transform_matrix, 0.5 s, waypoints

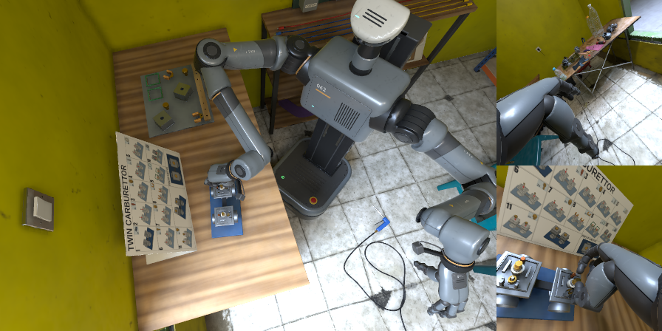R 554 -160 122, 0 0 -100, 47 -88 0, 6, tips 17 31 108, 25 62 109, 6 43 75, -13 40 66. L 423 509 239, 1 0 -100, -64 -77 0, 96, tips 17 13 122, 29 -106 123, 6 -107 125, -18 -107 121. Base. Camera 710 148 1064, -27 -28 -92, -65 75 -3
right matrix: 0.883 0.470 0.003 0.554 0.470 -0.883 -0.001 -0.160 0.002 0.002 -1.000 0.122; gripper: 0.006; thumb: 0.017 0.031 0.108; index: 0.025 0.062 0.109; middle: 0.006 0.043 0.075; ring: -0.013 0.040 0.066
left matrix: 0.769 -0.639 0.006 0.423 -0.639 -0.770 -0.004 0.509 0.007 -0.001 -1.000 0.239; gripper: 0.096; thumb: 0.017 0.013 0.122; index: 0.029 -0.106 0.123; middle: 0.006 -0.107 0.125; ring: -0.018 -0.107 0.121
base: 0.000 0.000 0.000

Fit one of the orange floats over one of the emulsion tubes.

right matrix: 0.883 0.469 0.003 0.556 0.469 -0.883 -0.001 -0.159 0.002 0.002 -1.000 0.163; gripper: 0.005; index: 0.026 0.062 0.109
left matrix: 0.770 -0.639 0.006 0.423 -0.639 -0.770 -0.004 0.509 0.007 -0.001 -1.000 0.239
